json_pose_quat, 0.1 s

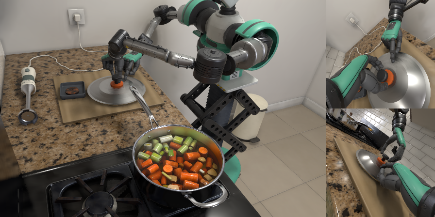R 454 -117 926, 35 30 -89, 68 57 46, 0, tips 33 78 95, 29 110 121, 5 40 64, -10 37 59, -22 37 54. L 539 -27 994, 0 1 -100, -1 100 1, 47, tips 15 -16 124, 24 -78 125, 6 -78 125, -10 -41 63, -22 -40 56. Base. Camera 800 932 1521, -38 -73 -57, -91 42 7
{"right": {"position": [0.454, -0.117, 0.926], "rotation": [0.097, 0.409, 0.881, 0.217], "gripper": 0.000, "thumb": [0.033, 0.078, 0.095], "index": [0.029, 0.110, 0.121], "middle": [0.005, 0.040, 0.064], "ring": [-0.010, 0.037, 0.059], "little": [-0.022, 0.037, 0.054]}, "left": {"position": [0.539, -0.027, 0.994], "rotation": [0.002, 0.006, -1.000, -0.005], "gripper": 0.047, "thumb": [0.015, -0.016, 0.124], "index": [0.024, -0.078, 0.125], "middle": [0.006, -0.078, 0.125], "ring": [-0.010, -0.041, 0.063], "little": [-0.022, -0.040, 0.056]}, "base": [0.000, 0.000, 0.000]}

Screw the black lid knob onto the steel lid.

{"right": {"position": [0.454, -0.118, 0.925], "rotation": [0.096, 0.410, 0.882, 0.213], "thumb": [0.033, 0.079, 0.094], "index": [0.029, 0.106, 0.123], "little": [-0.022, 0.037, 0.055]}, "left": {"position": [0.539, -0.029, 0.994], "rotation": [0.002, 0.215, -0.977, 0.000], "index": [0.024, -0.077, 0.125], "middle": [0.006, -0.077, 0.125], "ring": [-0.010, -0.041, 0.065], "little": [-0.022, -0.040, 0.057]}}
